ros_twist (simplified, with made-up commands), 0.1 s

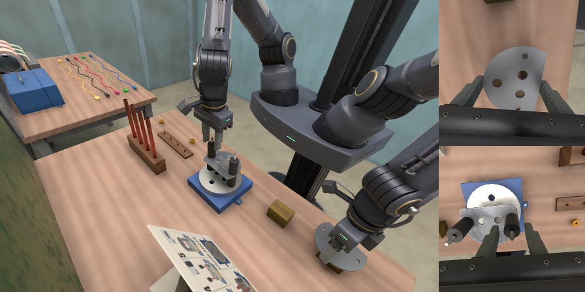R 446 -19 164, -1 0 -100, 21 -98 0, 41. L 303 364 55, 0 0 -100, -100 -2 0, 91. Base. Camera 694 397 552, -43 -64 -64, -86 52 5

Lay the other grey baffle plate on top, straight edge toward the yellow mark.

right_twist: {linear: {x: -0.002, y: -0.003, z: 0.071}, angular: {x: -0.01, y: 0.02, z: 0.00}}
right_gripper: {position: 0.041}
left_twist: {linear: {x: 0.004, y: 0.000, z: 0.069}, angular: {x: 0.04, y: -0.02, z: 0.05}}
left_gripper: {position: 0.081}
cmd_vel: {linear: {x: 0.000, y: 0.000}, angular: {z: 0.00}}
